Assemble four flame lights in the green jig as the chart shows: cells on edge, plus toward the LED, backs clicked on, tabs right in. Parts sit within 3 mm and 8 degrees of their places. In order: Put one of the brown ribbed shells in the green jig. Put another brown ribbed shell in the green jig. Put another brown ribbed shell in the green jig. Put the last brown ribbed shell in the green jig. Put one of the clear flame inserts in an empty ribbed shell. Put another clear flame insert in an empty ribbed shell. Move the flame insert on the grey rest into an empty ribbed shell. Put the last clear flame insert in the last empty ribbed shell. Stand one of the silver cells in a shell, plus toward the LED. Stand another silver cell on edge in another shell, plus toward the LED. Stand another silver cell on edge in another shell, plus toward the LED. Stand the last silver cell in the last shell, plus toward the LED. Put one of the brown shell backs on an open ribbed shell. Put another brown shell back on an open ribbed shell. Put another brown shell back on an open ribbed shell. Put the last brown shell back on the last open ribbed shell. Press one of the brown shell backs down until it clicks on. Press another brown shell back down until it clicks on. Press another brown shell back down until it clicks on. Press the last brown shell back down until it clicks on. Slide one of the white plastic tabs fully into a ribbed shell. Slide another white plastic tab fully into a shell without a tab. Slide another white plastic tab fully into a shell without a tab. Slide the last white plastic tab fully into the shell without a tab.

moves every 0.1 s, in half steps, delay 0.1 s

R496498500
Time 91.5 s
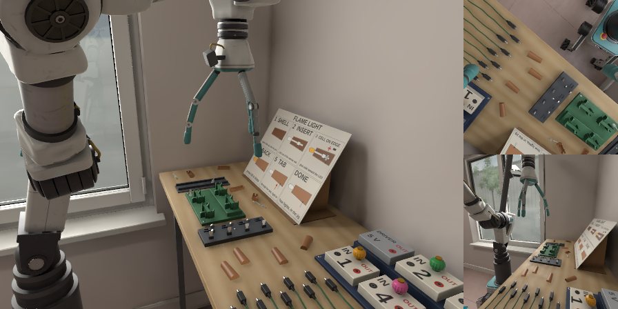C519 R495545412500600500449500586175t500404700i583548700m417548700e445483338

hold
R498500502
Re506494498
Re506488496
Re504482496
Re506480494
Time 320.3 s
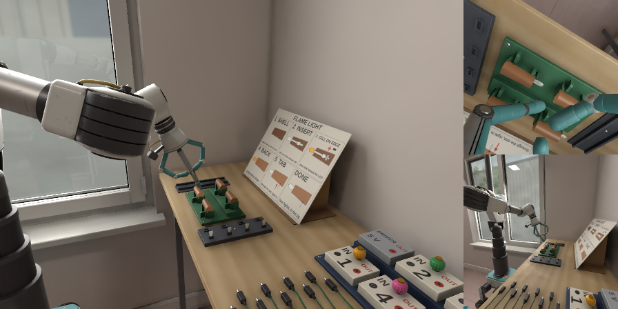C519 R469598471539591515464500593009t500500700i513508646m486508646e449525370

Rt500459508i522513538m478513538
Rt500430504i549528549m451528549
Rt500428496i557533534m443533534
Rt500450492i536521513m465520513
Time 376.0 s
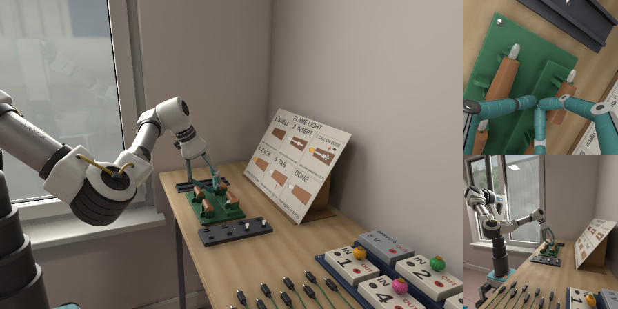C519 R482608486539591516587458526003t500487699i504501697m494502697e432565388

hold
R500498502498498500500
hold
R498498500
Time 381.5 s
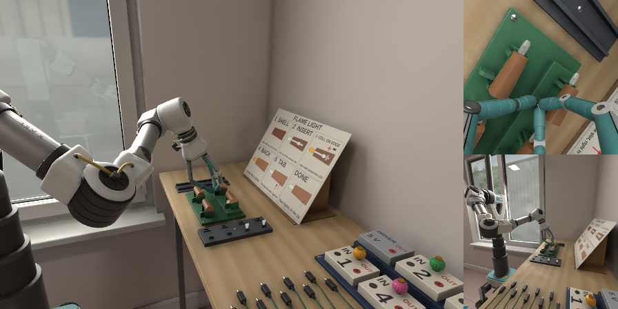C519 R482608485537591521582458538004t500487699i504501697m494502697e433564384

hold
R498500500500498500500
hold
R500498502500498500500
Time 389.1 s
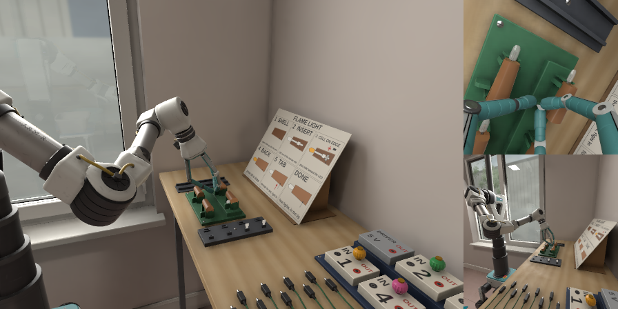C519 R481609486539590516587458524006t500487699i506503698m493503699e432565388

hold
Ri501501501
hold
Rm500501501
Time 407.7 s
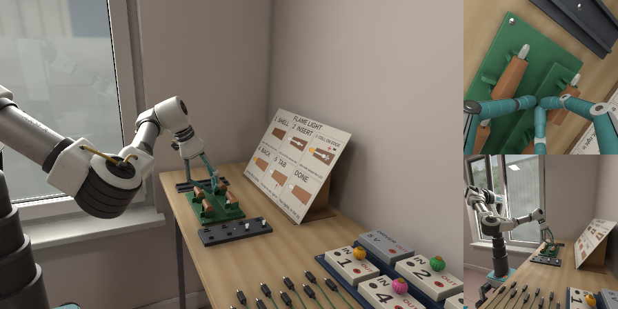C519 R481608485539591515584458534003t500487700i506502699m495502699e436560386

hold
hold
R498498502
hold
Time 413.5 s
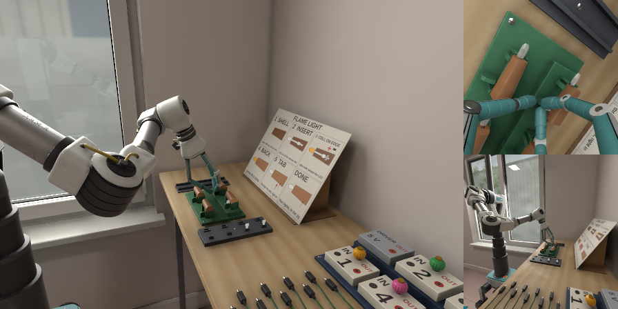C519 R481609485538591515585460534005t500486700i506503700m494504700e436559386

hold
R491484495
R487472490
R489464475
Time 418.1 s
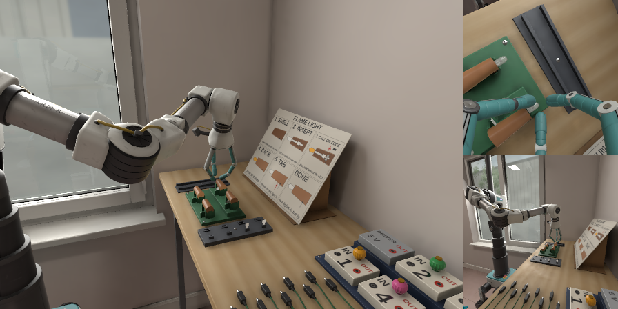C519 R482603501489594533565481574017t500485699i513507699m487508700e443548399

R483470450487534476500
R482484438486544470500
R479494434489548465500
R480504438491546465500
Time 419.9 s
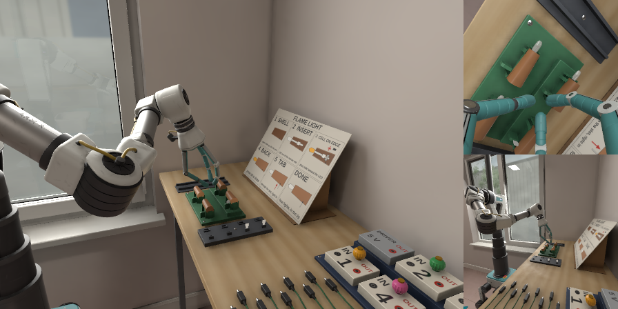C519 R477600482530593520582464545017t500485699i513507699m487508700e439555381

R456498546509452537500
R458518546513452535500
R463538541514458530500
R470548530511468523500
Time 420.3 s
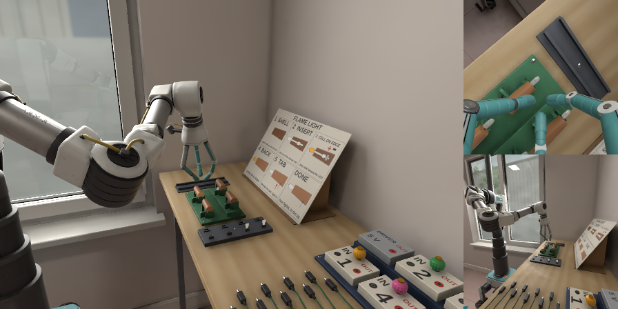C519 R469600490503596528573479565017t500485699i513507699m487508700e440553384

R479546521508480515500
R487530510505490507500
R495514505
hold
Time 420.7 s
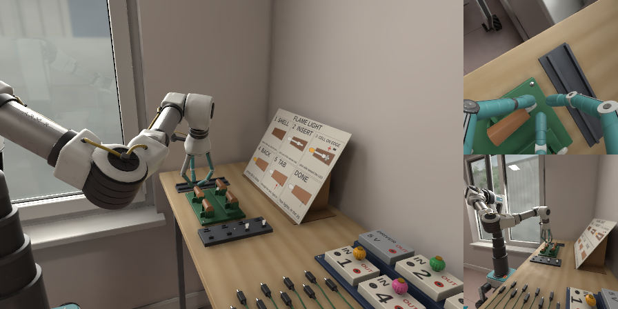C519 R464608495487594533564482574017t500485699i513507699m487508700e439555386

hold
hold
R498512498
R498524498
R498524498
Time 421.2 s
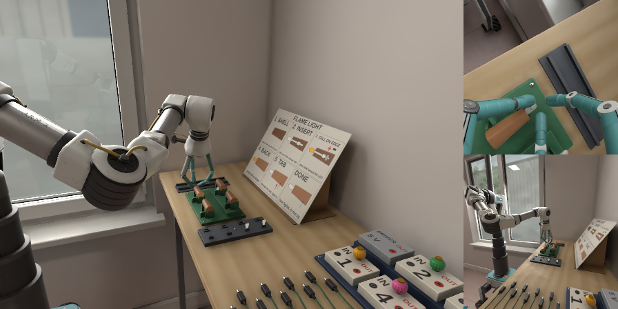C519 R464609495487593534564482575017t500485699i513507699m487508700e439556386

hold
hold
hold
Rt500501500i499499500m501499500
hold
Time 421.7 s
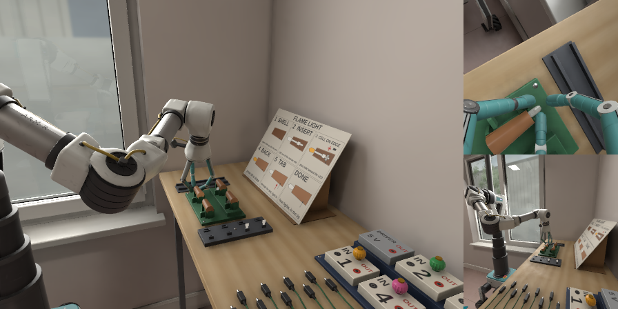C519 R464612494487593534564482575016t500486699i512507699m487507700e438557386

hold
Rt500501500m501500500
Rm501500500
hold
Rt500501500m501499500
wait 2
Rt500501500m501499500
hold
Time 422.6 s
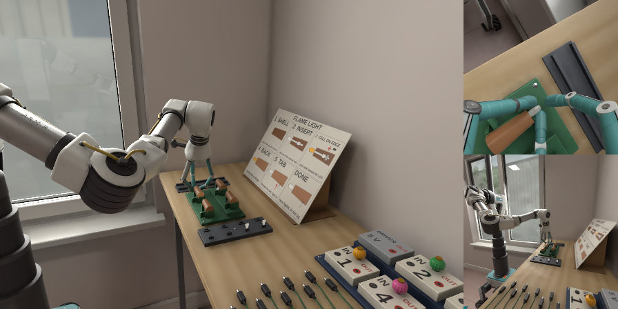C519 R464612494487593534564482574013t500488699i512506699m489506700e438557386

hold
Rm501499500
hold
R498498502
Rm502499500
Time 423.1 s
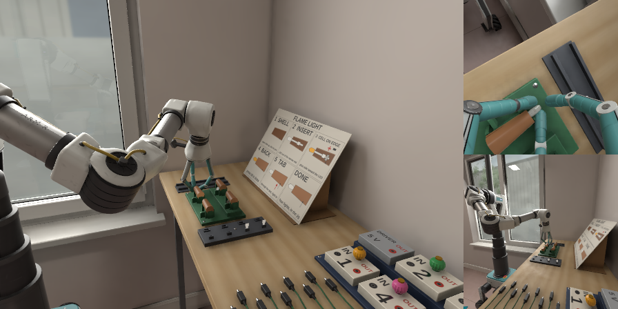C519 R464612494487593534564482574012t500488699i512506699m490506700e438557386

R497498504
R496498503
Rm503499499
hold
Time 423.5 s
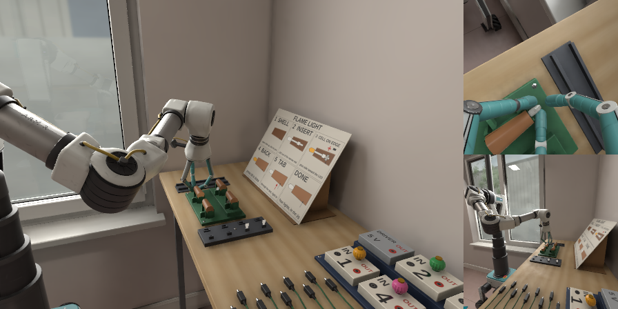C519 R464612495487593534564482574012t500488699i512506699m491506700e438557386

Rm502498499
Rt500499500m499500500
hold
Rt500499500
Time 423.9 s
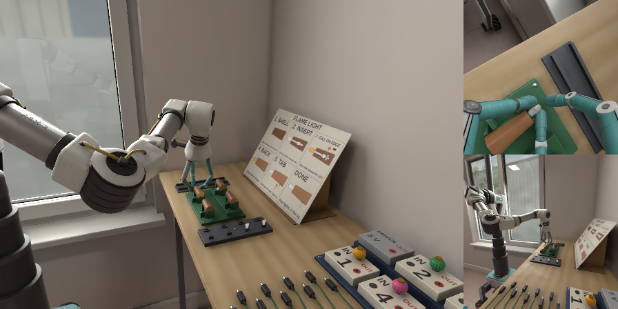C519 R464612495487593534564482574012t500487700i512506699m491506700e438557386

Rt500499500m499501500
Rt500499500
hold
Rt500499500m499500500
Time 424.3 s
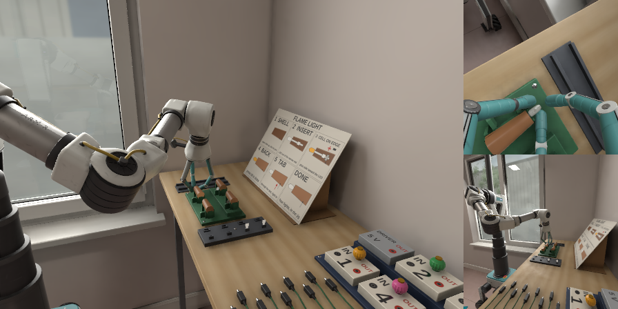C519 R464612495487593534564482574014t500486700i512506699m490507700e438557386

hold
Rt500499500m499500500
hold
Rm499500500
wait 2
R498484500m499501499e508488499
R498472500
R498472500m499501500
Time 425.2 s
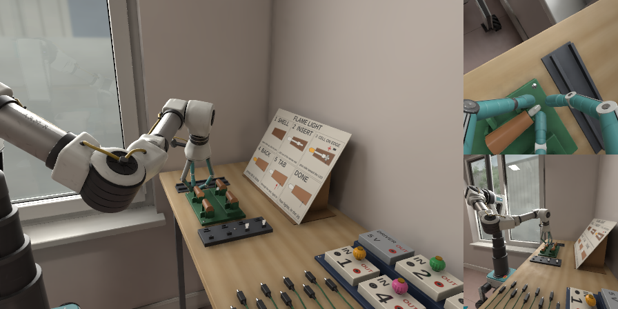C519 R464611495487593534564482574016t500485700i512506699m488507699e438557386

hold
hold
hold
R501476496i501501500
R504454485
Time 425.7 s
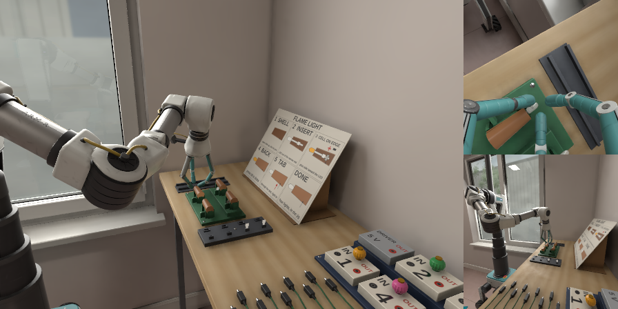C519 R464609495487593534564482574017t500485700i512506699m487508700e439555386

R512434466
R518432449
R519448445500498500500
R517470447
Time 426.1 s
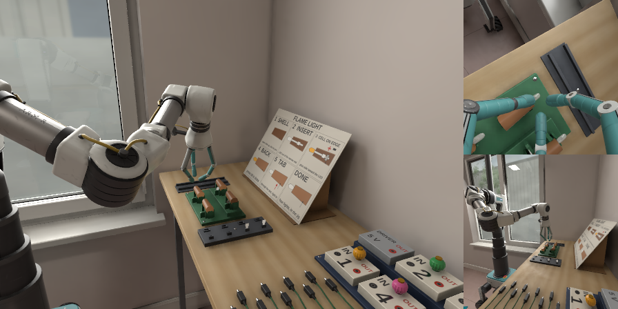C519 R466600490488593534564482574017t500485700i513507699m487508700e441552382

R516490452
R516504452
R519528445
R521550443
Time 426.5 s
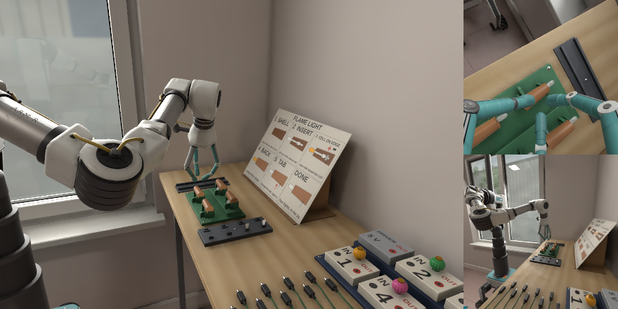C519 R469597481487593534564482575017t500485700i513507699m487508700e441550375

R516562454
R510558470
R502538486
hold
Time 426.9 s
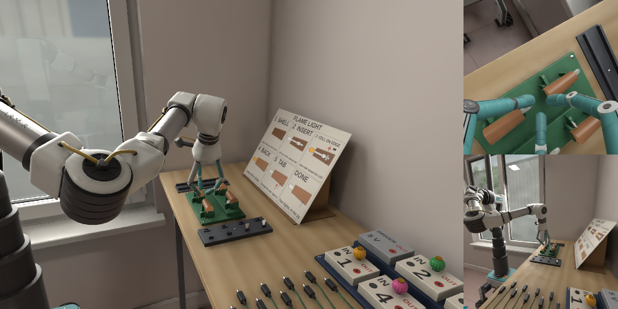C519 R472606472487593534564482575017t500485700i513507699m487508700e438552368

hold
hold
R498498502
R498500502
R500512500
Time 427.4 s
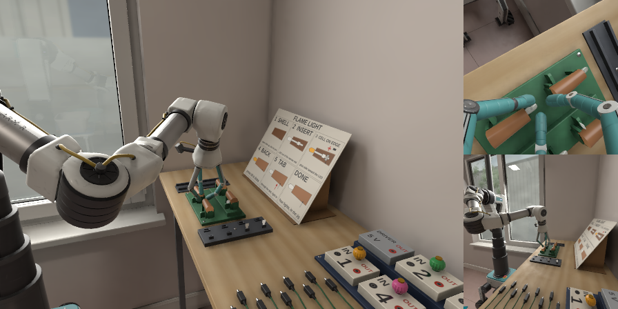C519 R473608471487593534564482575017t500485700i513507699m487508700e437553367

R500524500
R498522498
R498510500
hold
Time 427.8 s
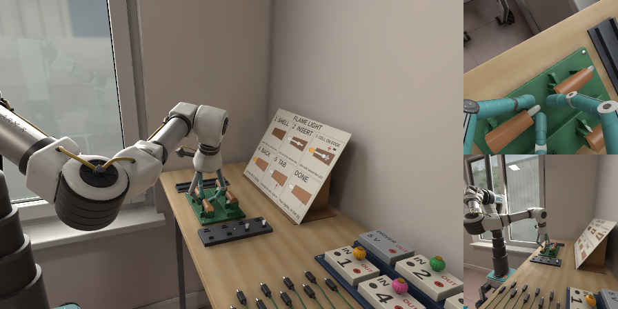C519 R473612471487593534564482575017t500485700i513507699m487508700e437554368

hold
Rt500501500i499499500m501499500
hold
hold
Rt500501500m501500500
hold
Rm501500500
Rt500501500m501499500
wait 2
Rt500501500m501499500
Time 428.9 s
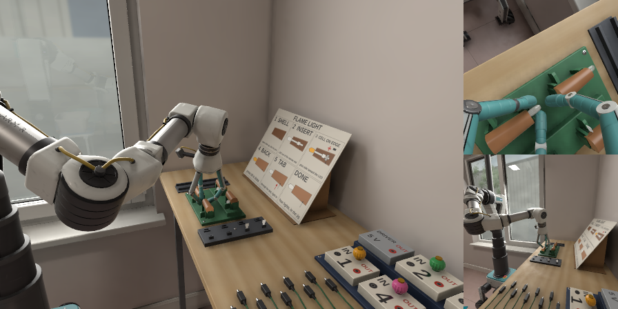C519 R473612471487593534564482575013t500487700i512507699m489506700e437554368

hold
hold
Rt500501500m501499500
hold
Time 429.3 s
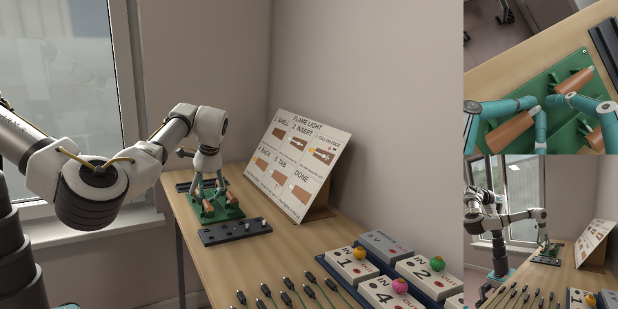C519 R473612471487593534564482575012t500488700i512507699m490506700e437554368

hold
R498498502m501499500
R497498504
Rm502499500
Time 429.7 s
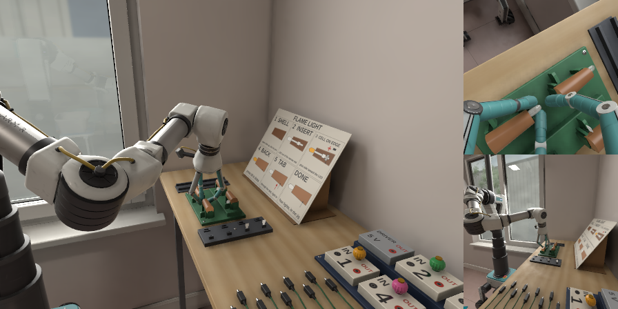C519 R473612471487593534564482575012t500488700i512507699m490506700e437554368

R496498503
Rm503499499
hold
Rm502498499
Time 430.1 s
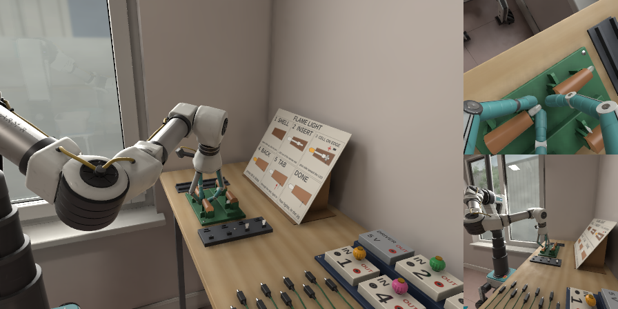C519 R473612471487593534564482575011t500488700i512507699m491506700e437554368

Rt500499500m499500500
hold
hold
Rt500499500m499501500
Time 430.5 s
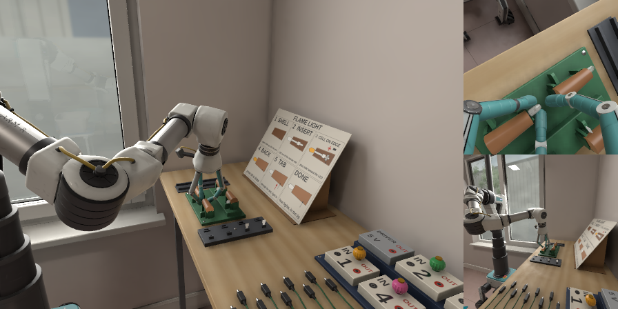C519 R473612471487593534564482575012t500487700i512507699m491506700e437554368

hold
hold
Rt500499500m499500500
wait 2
Rt500499500m499500500
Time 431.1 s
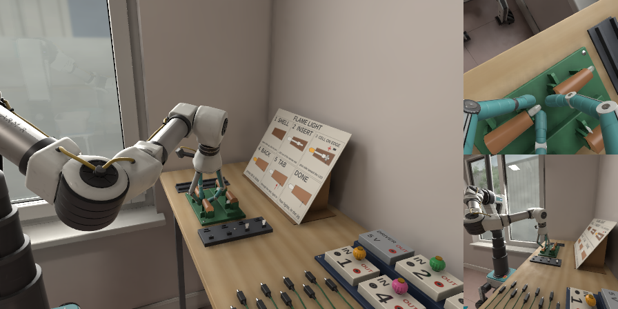C519 R473612471487593534564482575015t500485700i512507699m488506700e437554368

hold
hold
R498484500m499501499
R498472500
R498472500m499501500
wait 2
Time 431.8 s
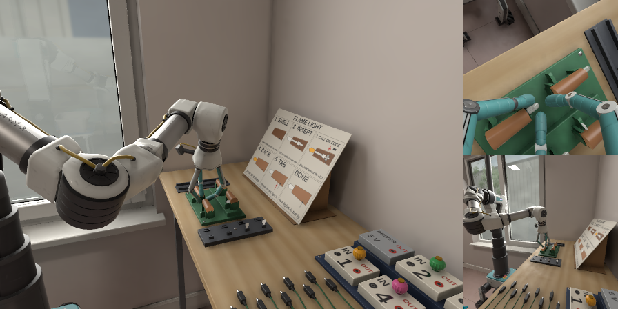C519 R473609471487593534564482575016t500484700i512506699m488507699e437553368

hold
R500476498499494494500t500499500i503502500m499501500
R503456494500488488500
R508436485503472473500
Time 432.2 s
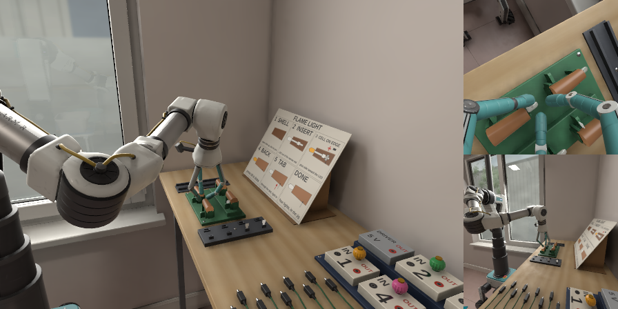C519 R473607471488594533562481576019t500484700i513507699m487508700e437553368

R513430476505456459500
R520434469503440447500
R522446465500434441500
R523466463496430436500e492468437
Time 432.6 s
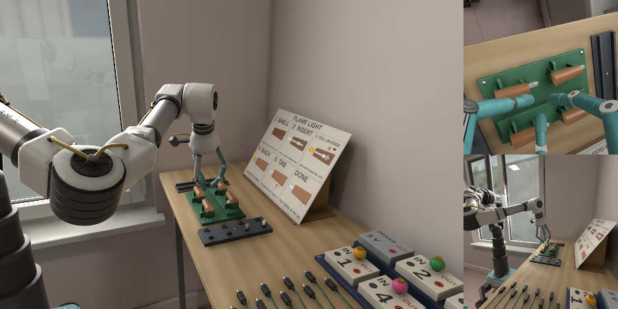C519 R477596467502594534533467589020t500483700i515508699m486508700e438548362

R523482461491428435500
R525492460485426431500
R525498460481428432500
R525500460477430432500
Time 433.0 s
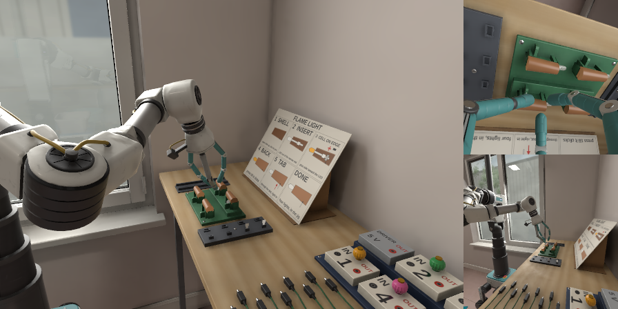C519 R483593460525591535479470593020t500483700i515508699m486509700e436543351

R525500460473432431500
R525502460469432431500
R525504460463434430500
R525504462459438431500
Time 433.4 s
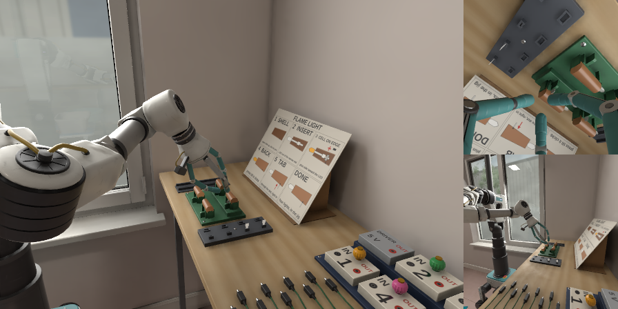C519 R490593453546581535437503577020t500483700i515508699m486509700e432541341

R525504462455442431500
R525510462453444432500
R525520462449448434500
R525534462447452434500
